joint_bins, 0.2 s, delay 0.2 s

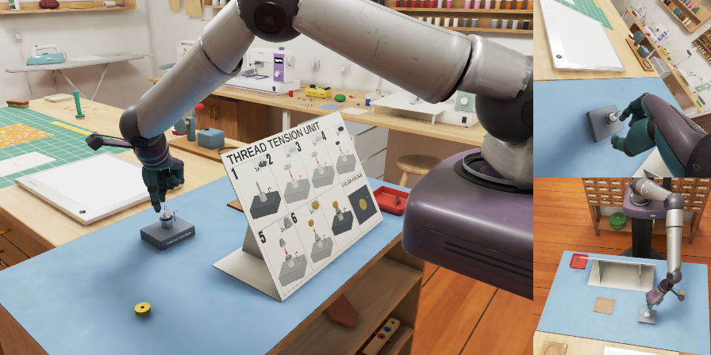R joints -36 69 -25 63 -19 43 91, 694 153 120, 0 0 -100, 64 -77 0, 18, tips 15 24 125, 15 70 126, 6 44 74, -10 40 66, -21 39 60. Torso joints 855. Base. Camera -51 661 546, 60 -70 -39, -76 -65 -1

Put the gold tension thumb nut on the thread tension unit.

110 121 126 147 122 114 130 58 128 128 128 128 128 128 128 128 128 128 128 128 128 128 128 128 128 128 128
